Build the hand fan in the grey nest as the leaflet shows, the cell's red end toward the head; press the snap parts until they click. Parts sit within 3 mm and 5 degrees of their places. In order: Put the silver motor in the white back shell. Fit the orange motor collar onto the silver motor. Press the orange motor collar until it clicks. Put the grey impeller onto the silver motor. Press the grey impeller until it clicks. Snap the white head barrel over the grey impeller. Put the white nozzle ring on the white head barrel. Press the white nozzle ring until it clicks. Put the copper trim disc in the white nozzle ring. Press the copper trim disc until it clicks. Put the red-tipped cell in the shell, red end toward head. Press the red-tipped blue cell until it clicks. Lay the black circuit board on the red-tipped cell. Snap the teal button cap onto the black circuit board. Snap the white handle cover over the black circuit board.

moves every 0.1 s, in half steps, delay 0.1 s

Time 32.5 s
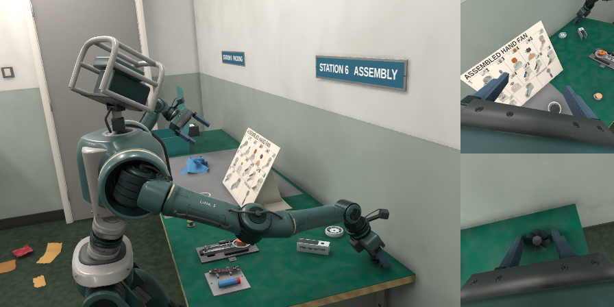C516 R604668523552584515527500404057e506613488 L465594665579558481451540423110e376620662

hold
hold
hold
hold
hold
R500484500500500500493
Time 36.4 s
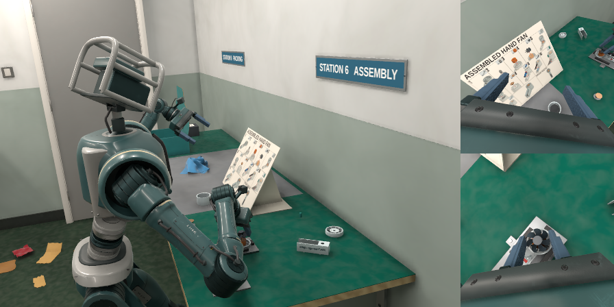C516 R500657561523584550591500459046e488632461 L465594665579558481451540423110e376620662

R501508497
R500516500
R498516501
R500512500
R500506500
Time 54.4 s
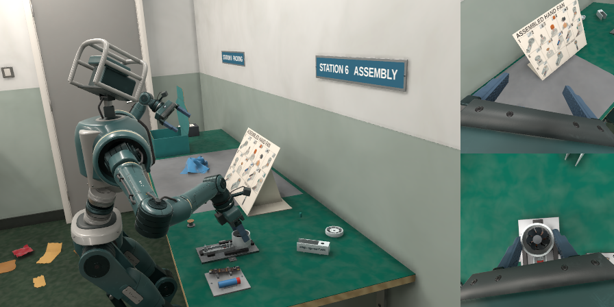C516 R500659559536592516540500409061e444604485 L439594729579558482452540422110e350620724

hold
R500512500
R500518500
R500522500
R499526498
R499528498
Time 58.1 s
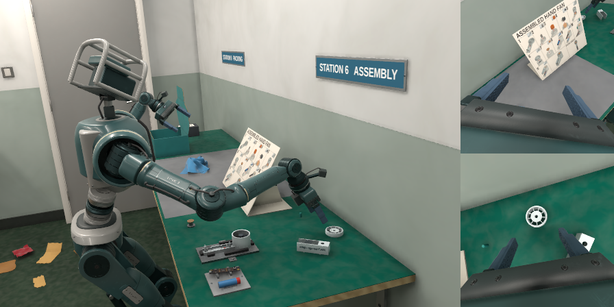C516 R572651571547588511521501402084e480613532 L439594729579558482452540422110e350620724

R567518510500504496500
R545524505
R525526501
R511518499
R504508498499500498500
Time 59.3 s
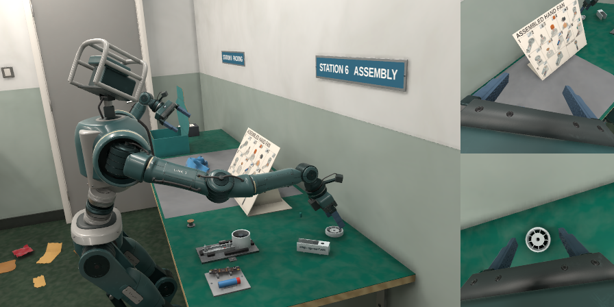C516 R583658572548587510520500402084e484608546 L439594729579558482452540422110e350620724

R498534505
R498534501
R500532500
R500526500502498499500
R498514501
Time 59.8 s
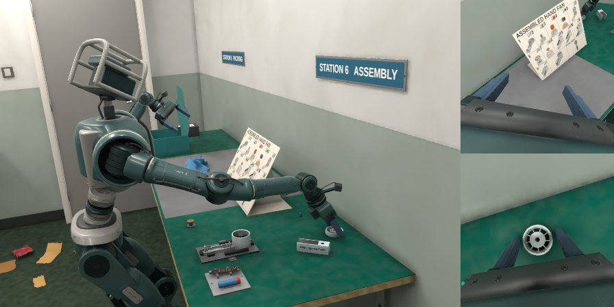C516 R582666573549587510520500402072e483611548 L439594729579558482452540422110e350620724

hold
hold
R500500500500500500482
hold
hold
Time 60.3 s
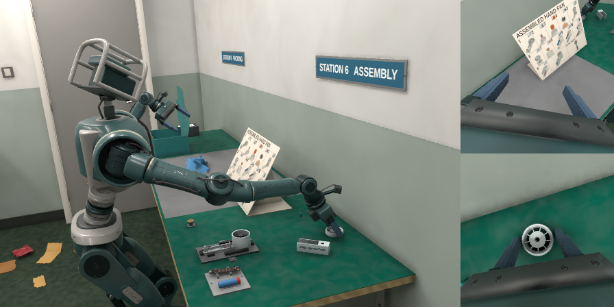C516 R582667573549586510521500402066e483611548 L439594729579558482452540422110e350620724

hold
hold
hold
R500488500500500500504
R500470500
R501448502
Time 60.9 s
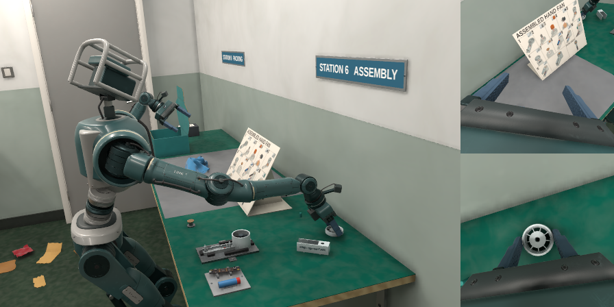C516 R582664573549586510521500402061e483611546 L439594729579558482452540422110e350620724

R500434500
R502426499
R500428500
R501442502
R501462502
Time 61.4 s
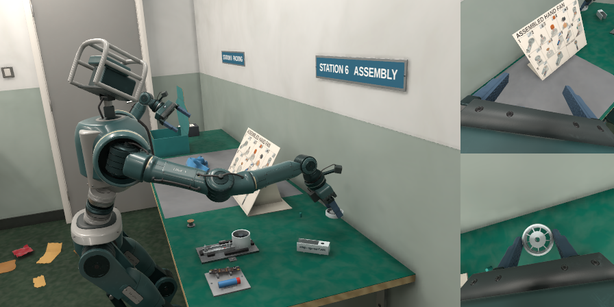C516 R582646573549586511520500402061e485605542 L439594729579558482452540422110e350620724

R502482499
hold
hold
hold
B496498499
B486493496
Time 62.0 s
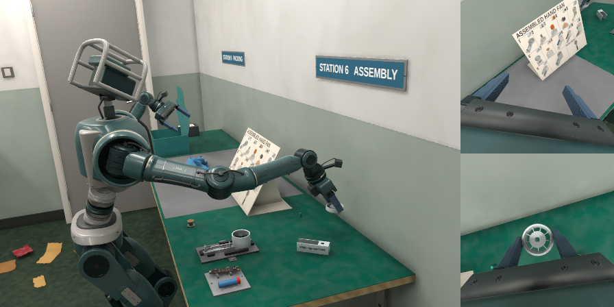C516 R583644573549586511520500402061e485604542 L439594729579558482452540422110e350620724

B474487493
R496496497 B470485492
B477488494
hold
hold
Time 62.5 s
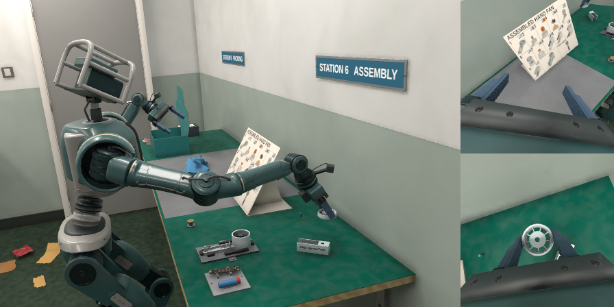C516 R572643559550586510518501402061e474604530 L431594718579558480451541423110e343620715

hold
hold
hold
hold
hold
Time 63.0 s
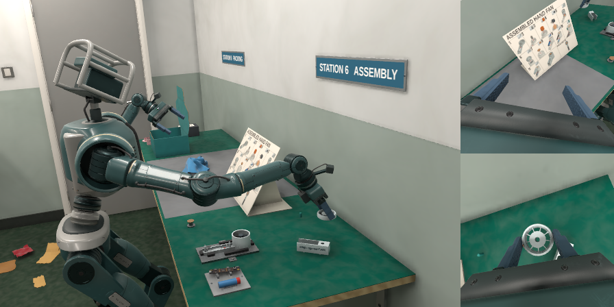C516 R573644560550586509518500402061e474604531 L432594719579558480451540423110e343620716

hold
R484500499500498500500
R462502500500496500500
R437504497500494500500
R415506499501490502500
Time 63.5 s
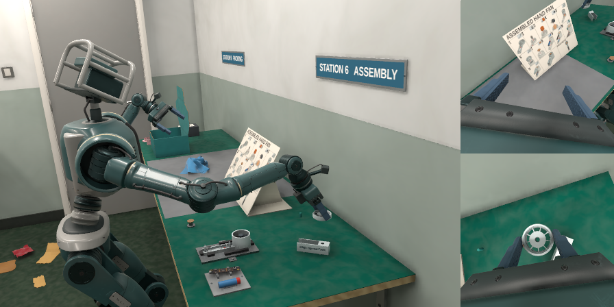C516 R565644560550586510521500402061e470609522 L432594719579558480450540423110e343620716

R400506499501488502500
R391506499501488502500
R388506498501486502500
R388506498501486502500
R391508499501488502500
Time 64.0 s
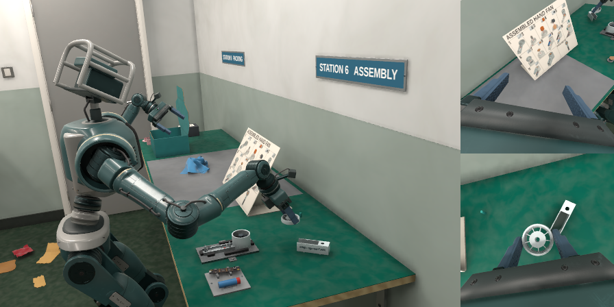C516 R536646560548586516532500405061e457615500 L432594718579558480450540423110e343620716

R391508499499488503500
R391506499499486503500
R395508499501484502500
R406510498501486502500
R422512500501490502500
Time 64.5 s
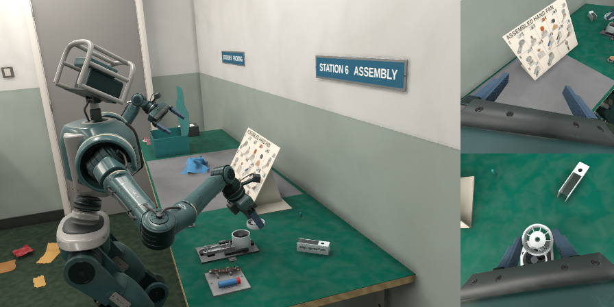C516 R508648559545586522544500410061e443611484 L432594718579558480451540423110e343620716

R447516501
R469520499
R487514500
R496506500
hold
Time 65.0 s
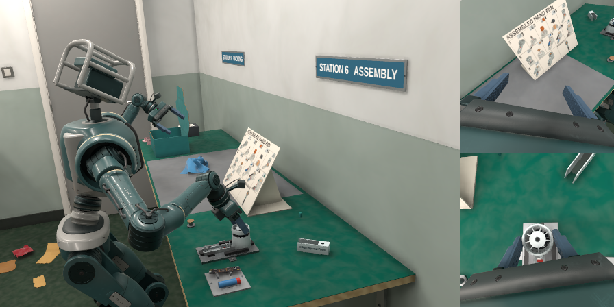C516 R500652559544587523545500411061e439610481 L432594719579558480451540423110e343620716

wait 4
R501502502
R501506502
R500510500
R500512500
R500512500
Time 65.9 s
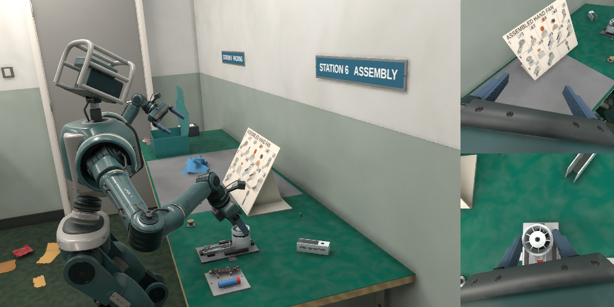C516 R500653559544587523546500411061e439611481 L432594719579558480451540423110e343620716

R500512500
hold
R500506500500500500500
hold
hold
R500506500500500500511
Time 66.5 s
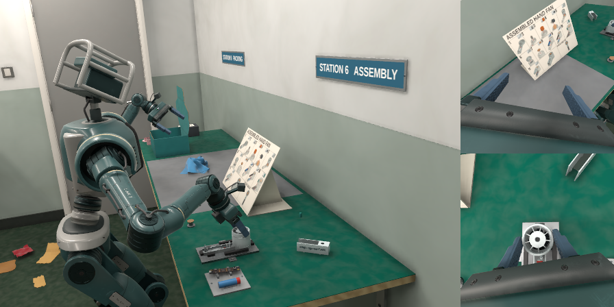C516 R500654560545586523545500411061e439611481 L432594719579558480451540423110e343620716

hold
hold
hold
hold
hold
R503490501
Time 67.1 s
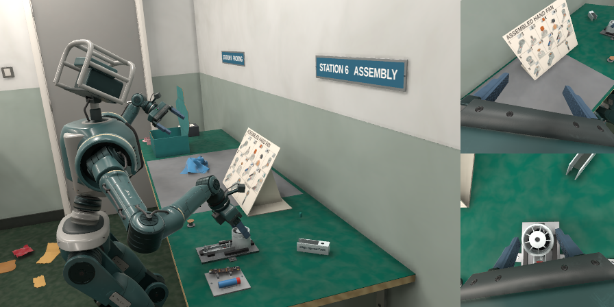C516 R500655560545586523546500411072e439611481 L432594719579558480451540423110e343620716

R504482500
R505478502
R504480503
hold
hold
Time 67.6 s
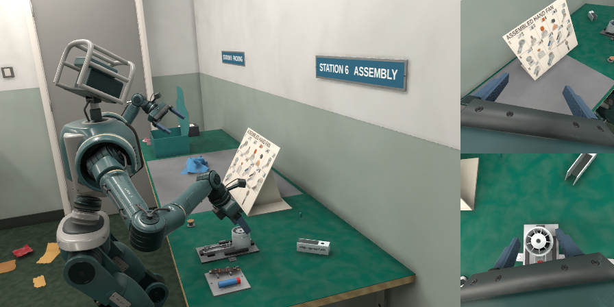C516 R501651560545586523546500411072e440611482 L432594719579558480451540423110e343620716

hold
R502498499500500500476
hold
R500500500
hold
hold
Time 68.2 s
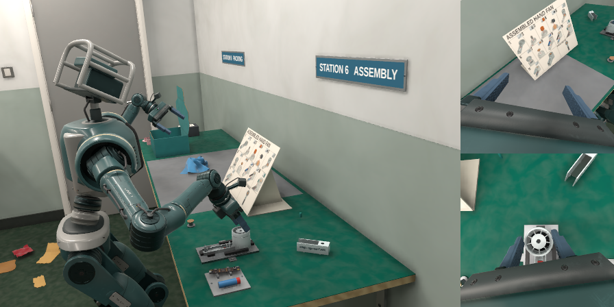C516 R501651560545586523546500411048e440611482 L432594719579558480451540423110e343620716

R500500500
R500502500
R500506500
R500508500
R500508500
R500506500
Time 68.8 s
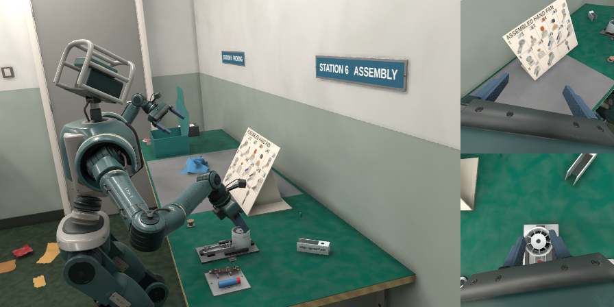C516 R501652560545586523546500411048e440611482 L432594719579558480451540423110e343620716

hold
hold
R500512500
R500520500
R500526500
R499532498
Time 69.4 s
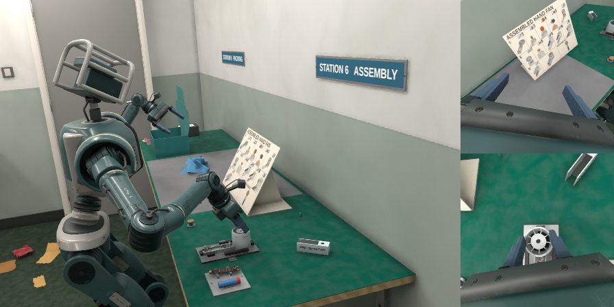C516 R501652560546586523546500411048e440611482 L432594719579558480451541423110e343620716

hold
hold
R500524500
R500518500
R500510500
R500504500
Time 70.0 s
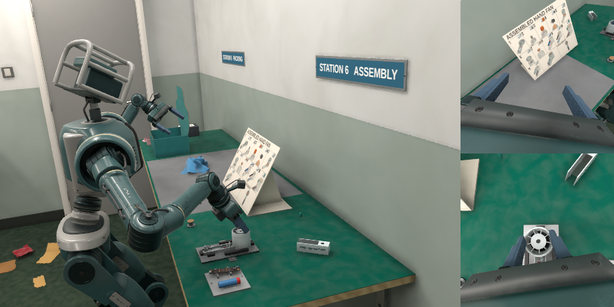C516 R501652560546586523546500411048e440611482 L432594719579558480451540423110e343620716

hold
hold
hold
R499490503
R495478507
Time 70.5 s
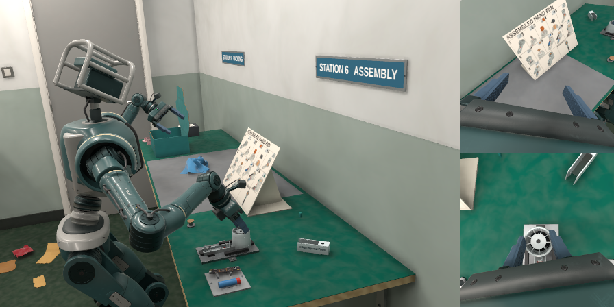C516 R501651560545586523546500411048e440611482 L432594719579558480451540423110e343620716

R480474523
R461482539498496501500
R456492543499484503500
R458498542497472504500
R454504547498468505500
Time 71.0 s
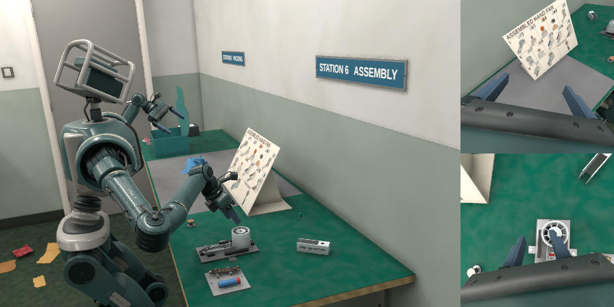C516 R493647568542587526552500415048e443613485 L432594719579558480451540423110e343620716

R444508555498466505500
R435508564497466504500
R430510571495466504500
R428510572495466504500
R428510572495466504500
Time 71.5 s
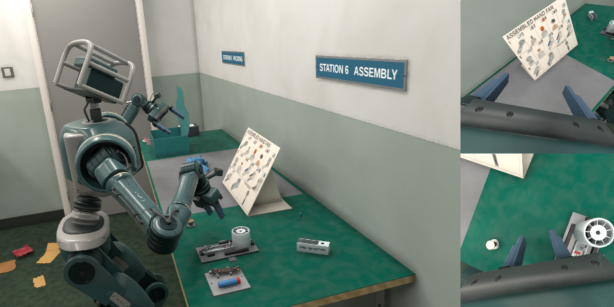C516 R475650587527590534579500438048e450622496 L432594719579558480451540423110e343620716

R432510566497466504500
R438510561497466504500
R448510549495468503500
R455510541495470503500
R459512540499478503500
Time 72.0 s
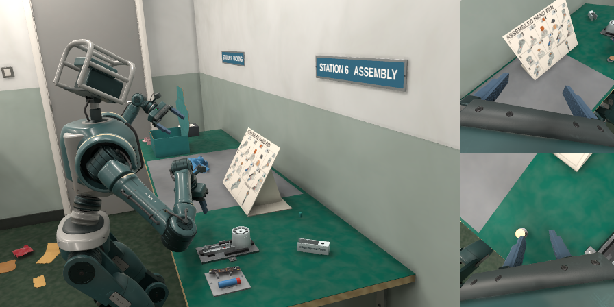C516 R459652602514592537594500465048e456628512 L432594719579558480451540423110e343620716

R459516540499488503500
R470520530
R482522518
R492516506
R499506503
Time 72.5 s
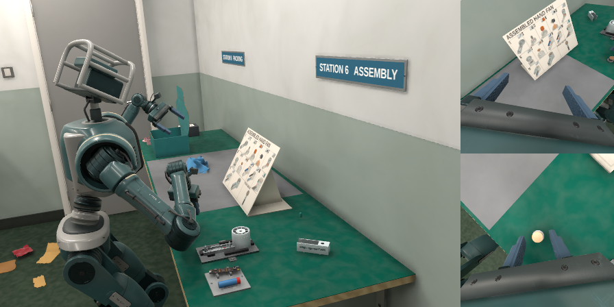C516 R452657609511592537595500470048e455632519 L432594718579558480451540423110e343620716

R500502500
hold
hold
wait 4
R498516501501500497489
R498530501
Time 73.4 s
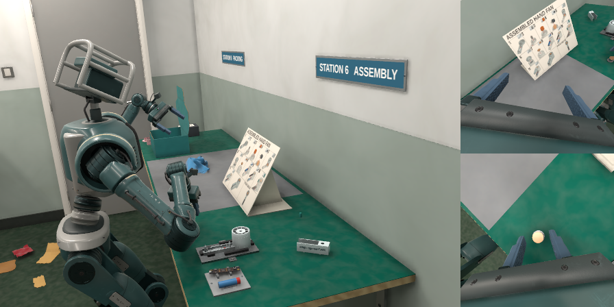C516 R452658609511592537595500470048e455632518 L432594719579558480451540423110e343620716

R498532501
R500528500
R500518500
hold
hold
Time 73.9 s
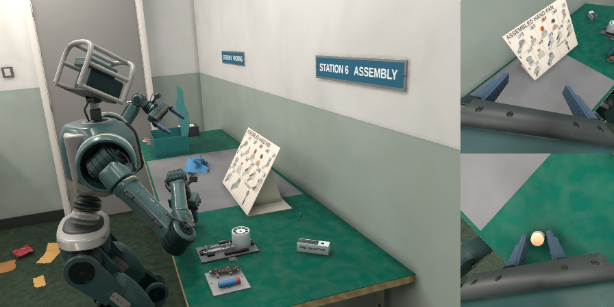C516 R452665609512592537595500470037e452635516 L432594719579558480451540423110e343620716

R500500500500500500482
hold
hold
hold
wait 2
R500484500500500500504
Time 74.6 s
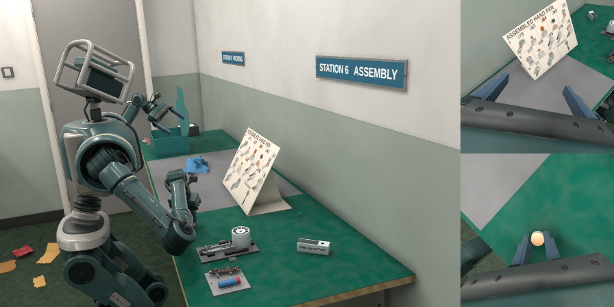C516 R452665609512592537595500470026e452635516 L432594719579558480451540423110e343620716

R503466496
R518456482
R533456467500502500500
R540464459500512500500
R542476458500524500500
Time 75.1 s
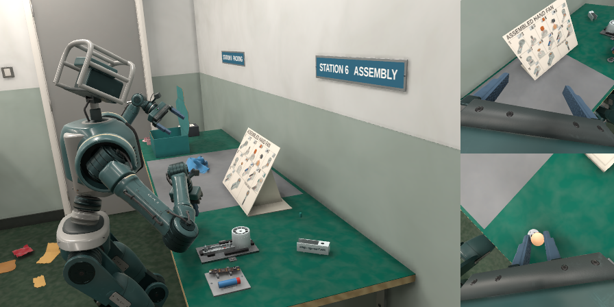C516 R457655604513592537595500468026e455629512 L432594719579558480451540423110e343620716

R548480453500532500500
R556482445500534500500
R566482435498534501500
R570482429498534501500
R573480425500536500500
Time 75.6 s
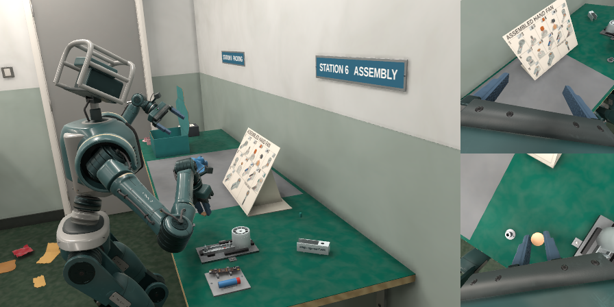C516 R472650589523592532581500442026e452621499 L432594719579558480451540423110e343620716

R575482424500536500500
R570484429500536500500
R565484436499534498500
R554488445499534498500
R546492453500532500500
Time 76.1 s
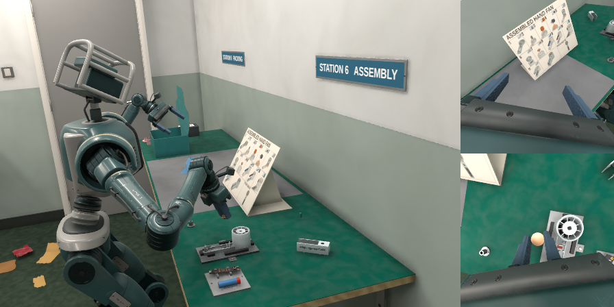C516 R489645571531592524560501420026e448615490 L432594719579558480451540423110e343620716

R543500455498522501500
R543506455498510501500
R528520471
R512528488
R503522496499500498500
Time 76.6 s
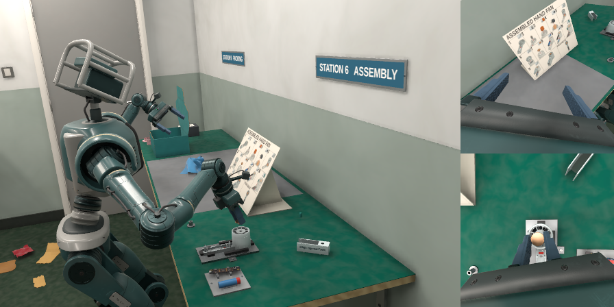C516 R500647560534592518546501411026e445612486 L432594718579558480451540423110e343620716

hold
R500502500
hold
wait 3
R498504501502500499500
R499508503
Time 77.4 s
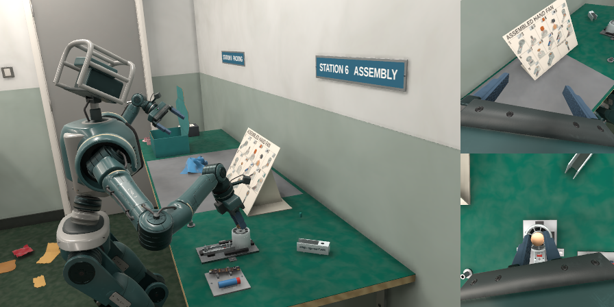C516 R500649559535592518546500411026e444612485 L432594719579558480451540423110e343620716

R500512500
R500518500
R500516500
R500512500
hold
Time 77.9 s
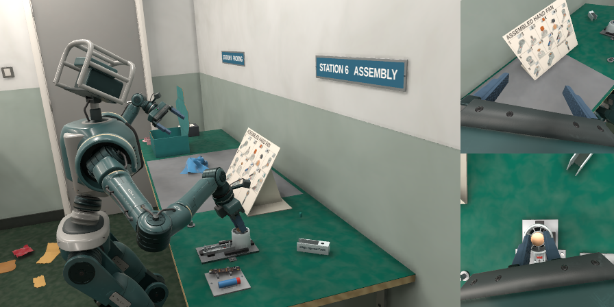C516 R500653560535592519546500411026e443613485 L432594718579558480451540423110e343620716

hold
hold
R500504500501500502510
R500504500501500502507
hold
hold
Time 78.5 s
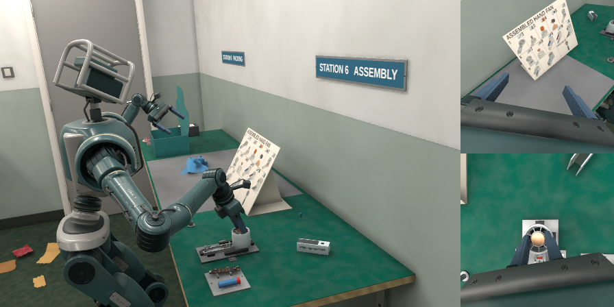C516 R500653560535592519546501411031e443613485 L432594719579558480451540423110e343620716

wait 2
R501500502
R504494503
R506488504
R506486504
R504490503
hold
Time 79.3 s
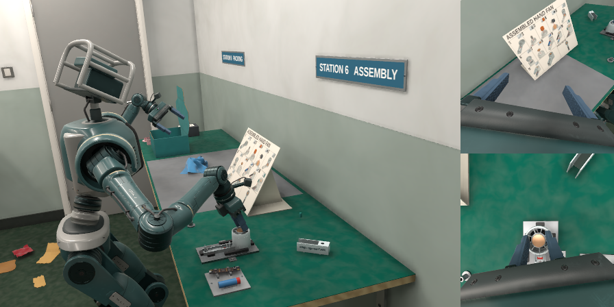C516 R501651560535592519546501411033e444613486 L432594719579558480451540423110e343620716

hold
R500500500500500500480
hold
hold
hold
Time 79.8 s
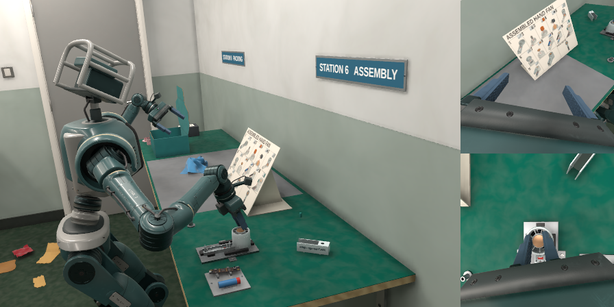C516 R501650560535592519546501411013e444613486 L432594719579558480451540423110e343620716

R500502500
R500504500
R500508500
R500510500
R500510500
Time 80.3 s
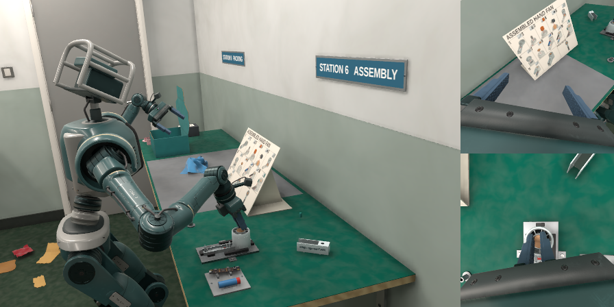C516 R501652560534592519546501411013e444613486 L432594719579558480451540423110e343620716

hold
hold
R500510500
R498516501
R497522499
R499526498
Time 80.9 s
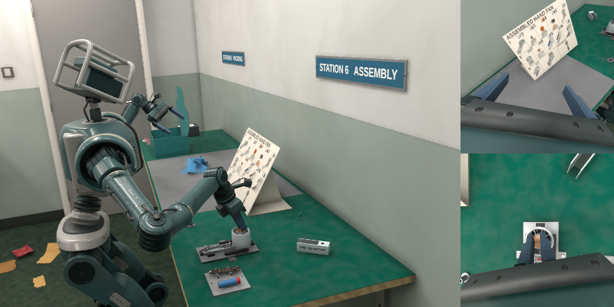C516 R501652560536591519546501411013e444613486 L432594719579558480451541423110e343620716

hold
R497524499
R497520499
R497514499
R497508499
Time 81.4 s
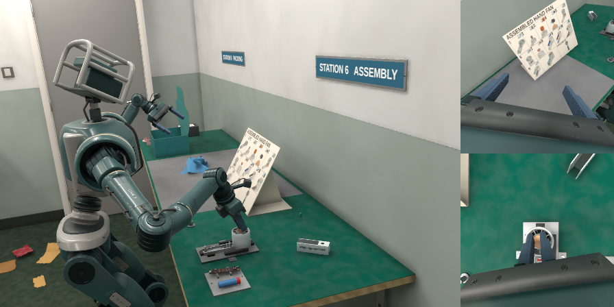C516 R501652560536591519546501411013e444613486 L432594719579558480451540423110e343620716

R500504500
R500502500
hold
hold
R499490498
R497478490500500500528
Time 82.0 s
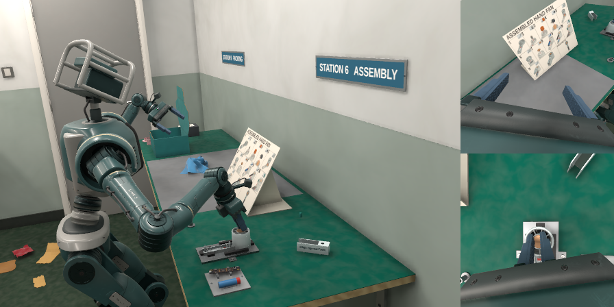C516 R501651560534592519546501411013e444613486 L432594719579558480451540423110e343620716

R493474468498502501500
R488484443497504504500
R482496426494508512500
R480506416490510520500
R478510408489512523500
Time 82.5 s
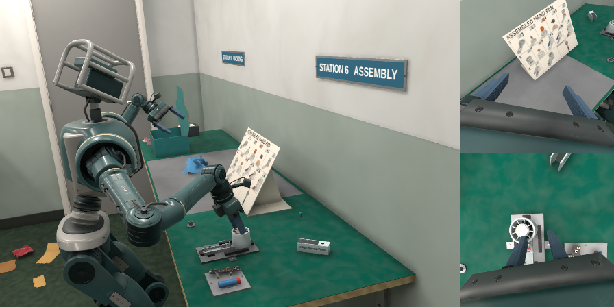C516 R498648545528595513541500409041e437604477 L432594718579558480451540423110e343620716

R478514404491512522500
R476514403491512522500
R476514403491512522500
R478514408491512522500
R478516413492512524500
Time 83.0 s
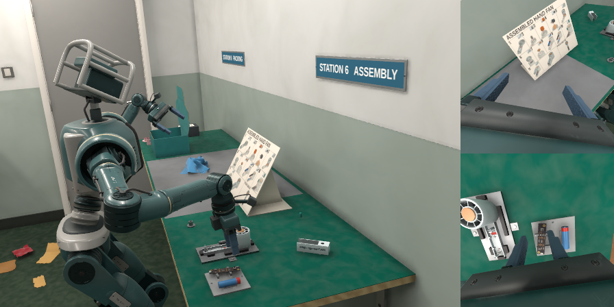C516 R491652519509600503530500405041e428590470 L432594719579558480451540423110e343620716

R482518425493510519500
R485518436
R489522459499502503500
R494522478
R498516492
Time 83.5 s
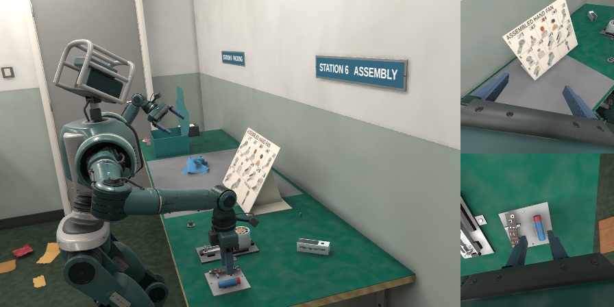C516 R488657505500600500526500403041e425583469 L432594719579558480451540423110e343620716

R501506497
R500502500
hold
hold
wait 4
R503514501
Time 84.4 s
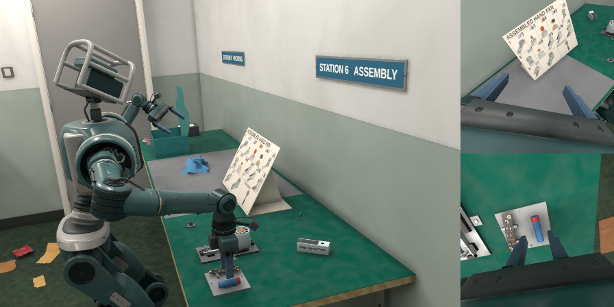C516 R488658504500600500526500403041e425583469 L432594719579558480451540423110e343620716

R504526500500498500488
R504532498
R502532499
R500530500
R500526500
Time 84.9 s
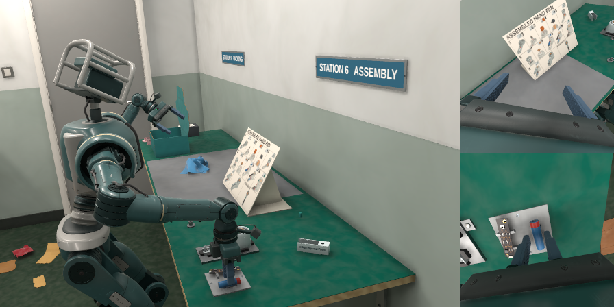C516 R489666504500600500527500404029e426588470 L432594719579558480451540423110e343620716

R500514500
hold
hold
R500500500500500500471
hold
hold
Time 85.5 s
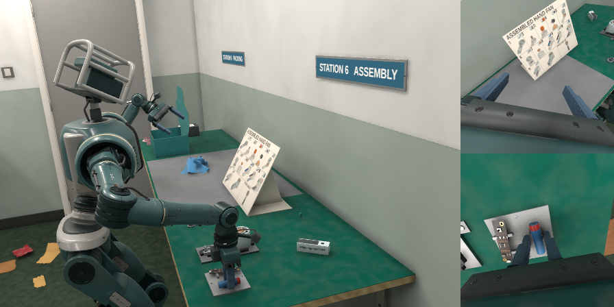C516 R489668504500600500527500404019e426589470 L432594719579558480451540423110e343620716

hold
hold
hold
R500484500
R500466504
R495452527
